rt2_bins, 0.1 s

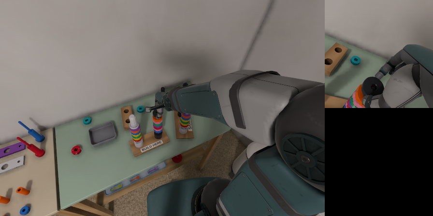R 436 134 222, 0 21 -98, 100 1 0, 23, tips 16 20 124, 15 72 125, 7 44 66. Base. Camera 15 164 774, 62 -8 -78, -12 -99 0

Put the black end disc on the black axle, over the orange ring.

0 128 128 124 128 128 128 235 128 128 128 128 128 128 128 128 128 128 128 128
